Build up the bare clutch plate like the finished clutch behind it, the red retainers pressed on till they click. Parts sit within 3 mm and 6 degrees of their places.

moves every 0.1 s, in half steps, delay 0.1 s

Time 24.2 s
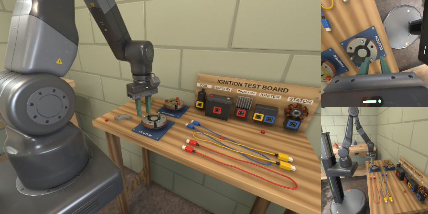C525 R482568383500600501429500429033e450428355

R427500563500426500500
R426502565500424500500
R429502562500426500500
R439514552501438501500
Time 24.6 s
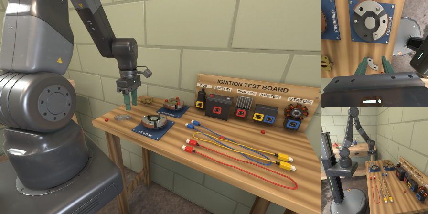C525 R466568397501600500478500403042e441429360

R456534535501456501500
R474546520500474503500
R490544510500488503500
R499534501
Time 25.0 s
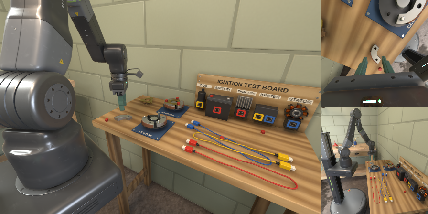C525 R458577405500600500508500400042e439434372

R500522497
R500512497
R500508497
hold
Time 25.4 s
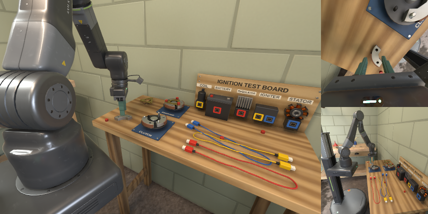C525 R458581405499600500508500400042e439436376

R501500499
hold
hold
R501510499
R501520499
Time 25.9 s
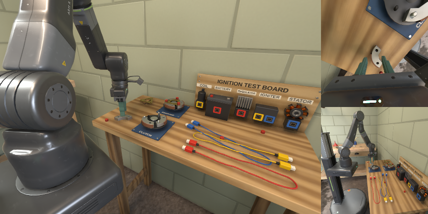C525 R458582405499600500508500400042e440437377

R501520496
R501514496
R501510499
R501506499
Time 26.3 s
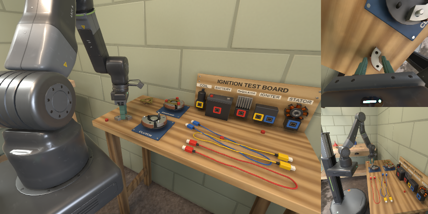C525 R458586404499600500507500400042e440439381

hold
hold
R499500499501500499460
R499500499501500499460
R500498497500502500460
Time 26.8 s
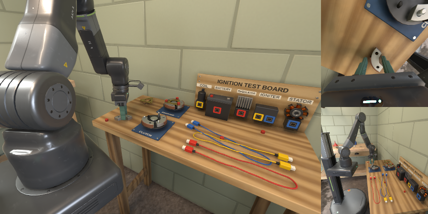C525 R458586405500600501508501400029e440440381

R501498499500502500471
R501498499500500500500
hold
hold
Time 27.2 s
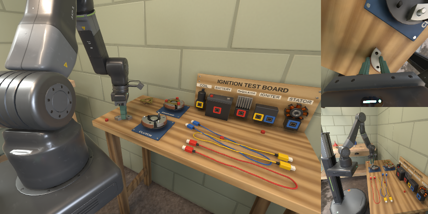C525 R458586405500600500507500400027e440440381

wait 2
R500482497
R500462497
R501436496
R509416497
R533424490
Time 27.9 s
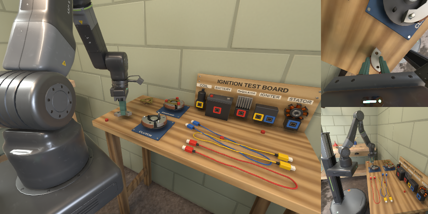C525 R459576404500600500507500400027e439432367

R560448483
R586476479
R601494477
R603500474
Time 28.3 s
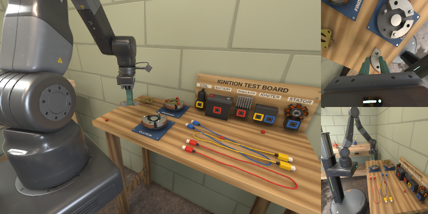C525 R476566400499600501507501400027e447429360

R598502474
R578508479
R551512486
R527514493
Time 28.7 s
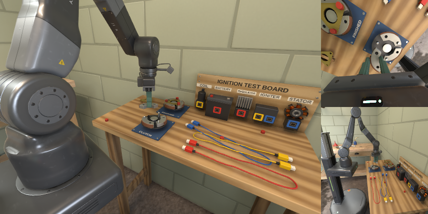C525 R493568396499600501507501400027e457431361

R509514497
R501512499
R499506499
hold
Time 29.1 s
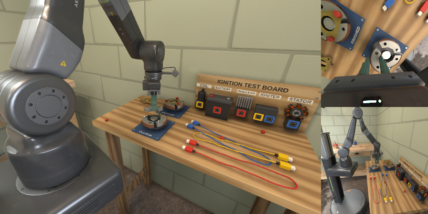C525 R494571396500600500507500400027e459433364

hold
hold
R499504499
R499508499
R499514499
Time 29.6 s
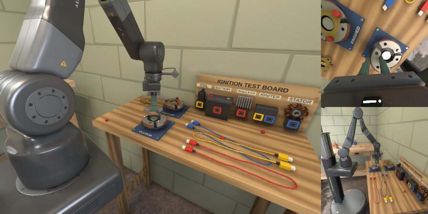C525 R494572396500600500507500400027e459433365

R499516499
R499520499
R500524497
R500520497
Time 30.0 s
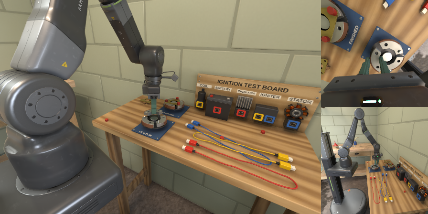C525 R494576396500600500507500400027e461436368

R500516497
hold
hold
R500502497499500499510
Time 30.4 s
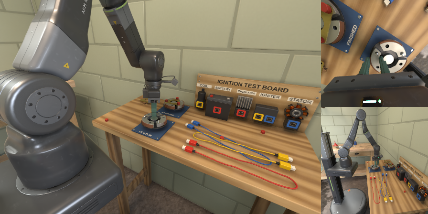C525 R494579396500600501507501400027e462437370

R500502497499500499503
R500500497500500500500
R500488497
R499472501
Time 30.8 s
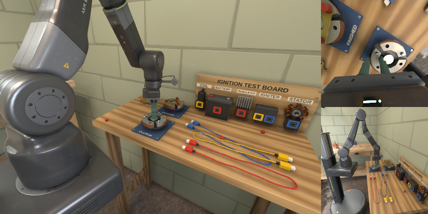C525 R494579396500600501507501400033e462437370

R498450513499496499500
R493446532500490500540
R487464564500484500540
R482486588500480500540
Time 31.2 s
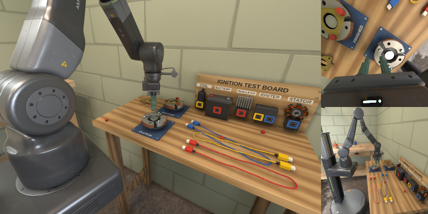C525 R493569403500600500514500401031e457433366

R481498600500478500540
R481502603500478500539
R480500602500476500500
R480500602500476500500
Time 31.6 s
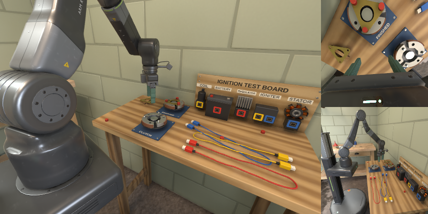C525 R489569424500600500528500404092e454439377

R481500600501478501500
R481504597501478501500
R485520579503480500500
R488536556501486499500
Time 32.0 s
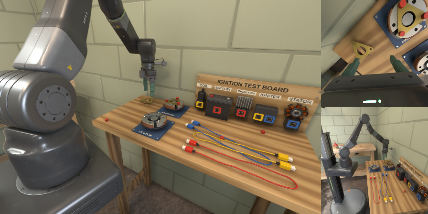C525 R484571447500600500546500411092e453448389

R494542531
R497542511501498501500
R500532500
R501518496
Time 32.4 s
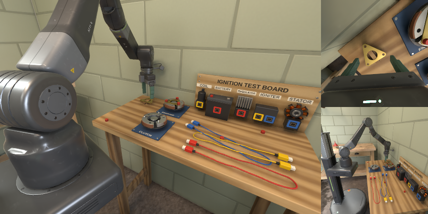C525 R484580452500600500549500413092e453454396

R500508497
R500506497
hold
hold
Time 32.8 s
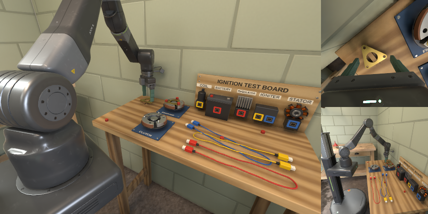C525 R484582452500600500549500413092e454455397

hold
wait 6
R500506494
R500512494
R501514496
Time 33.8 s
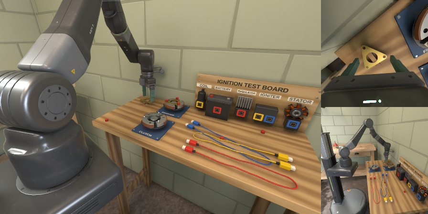C525 R484583451500600500549500413092e454455397

R501512499
R500506497
R500502497
hold
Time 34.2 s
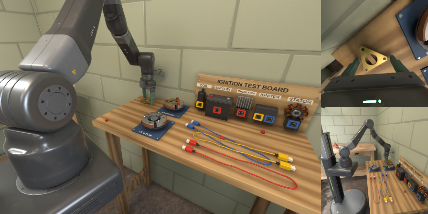C525 R484585451500600500549500413092e454456398

R500500497501500499460
R500500497501500499460
R500498497500500500460
hold
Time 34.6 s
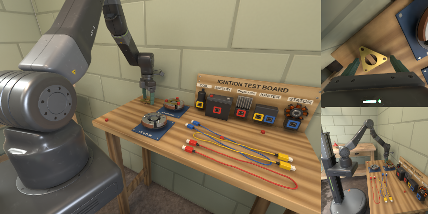C525 R484585451500600500549500413092e454456398

hold
R500498497500500500460
R500498497500500500490
R500498497500500500490
R500498497500500500490
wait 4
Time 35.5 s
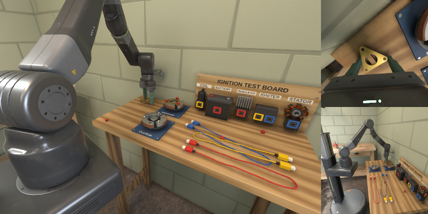C525 R484585451500600500549500413077e454456398

R499484499
R500466497
R500440494
R503424486
R506434460
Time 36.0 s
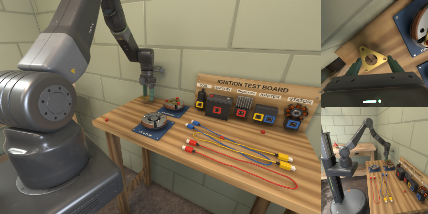C525 R484574450500600500549500413077e453450392

R512458432
R516478414
R518492401
R516500397
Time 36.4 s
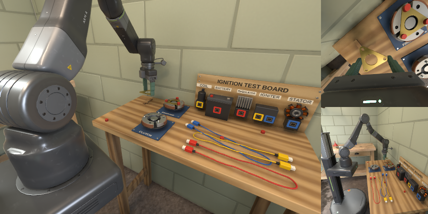C525 R487568436500600500549500413077e454441380

R516500397
R519498397
R519498397
R516500397
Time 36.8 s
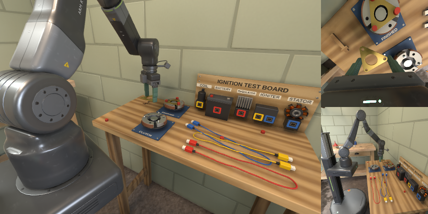C525 R491568410500600500549500413077e456435369

R515500398
R515498401
R515500410
R512506432
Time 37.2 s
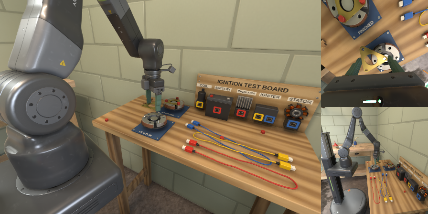C525 R494568391500600500549500413077e458431359

R507512456
R503514480
R500514492
R499510499
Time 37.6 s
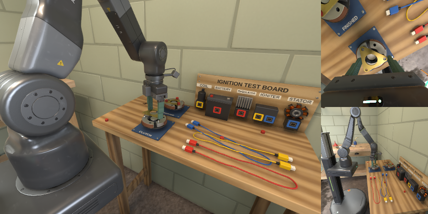C525 R496572383500600500549500413077e460431359

R500506500
hold
hold
hold
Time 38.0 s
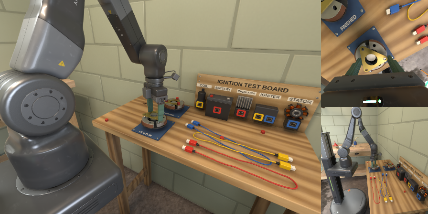C525 R496573383500600500549500413077e461432360

hold
hold
R497498500
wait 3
R500504500
R500508500
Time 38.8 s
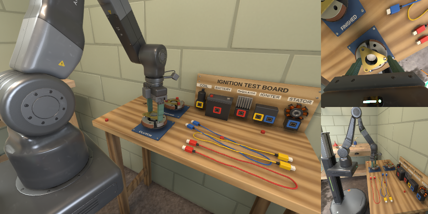C525 R496573383500600500549500413077e461432360

R500510500
R499510499
R499512499
R499510499
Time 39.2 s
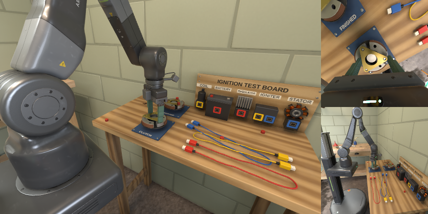C525 R496576383500600500549500413077e463433362

hold
hold
hold
R499500499500500500510
R499500499500500500507
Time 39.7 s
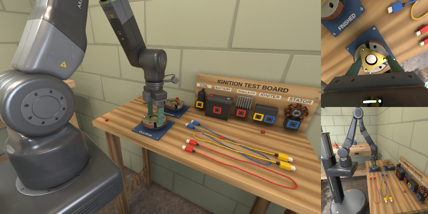C525 R496576383500600500549500413077e463434363

hold
hold
R500492497
R500478497
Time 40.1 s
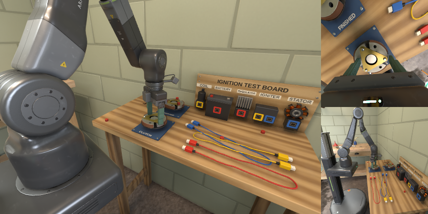C525 R496576383500600500549500413084e463433362

R510466496500496500500
R528460492500492500500
R554468483500488500460
R579486475500482500460
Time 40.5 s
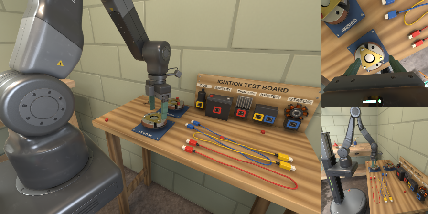C525 R502568381500600500554500416084e462430356

R595498471500478500460
R599502470500478500500
R599500470500478497500
R598500471500476497461
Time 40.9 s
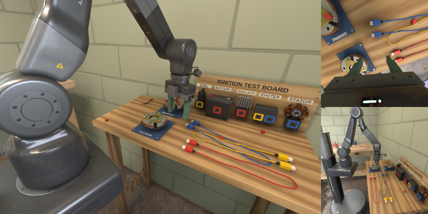C525 R524568375500600500567501426048e475434354

R598500471499476499500
R599500470499476499500
R598500471500478500500
R596502470500478500500
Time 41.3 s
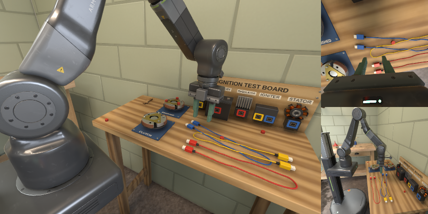C525 R546569369499600500579501439030e488440352

R584514474500480497500
R558534482500486497500
R533546490499492499500
R513546496
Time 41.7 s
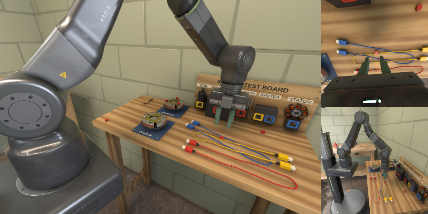C525 R560577364500600500586500449030e499448352

R501536499
R496524499501500499500
R497514500
R497506500
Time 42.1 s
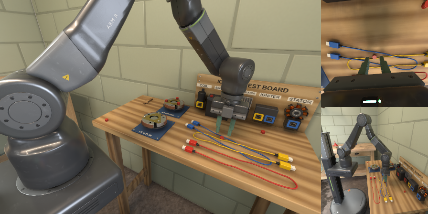C525 R561582364500600500586500449030e502451354

R497502500
R497500500
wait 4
R497498500
hold
hold
R497508500
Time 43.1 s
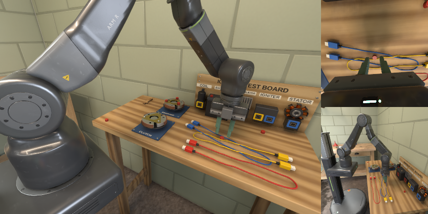C525 R560582364500600500586500449030e503451354

R496516499
R496518499
R497514497
R499508499
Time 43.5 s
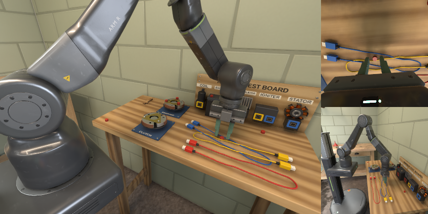C525 R560586364500600500586500449030e504454355

R499504499
hold
hold
R499498501500500500470
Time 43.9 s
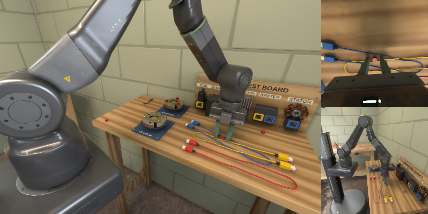C525 R560587364500600500586500449030e505454355

hold
hold
hold
hold
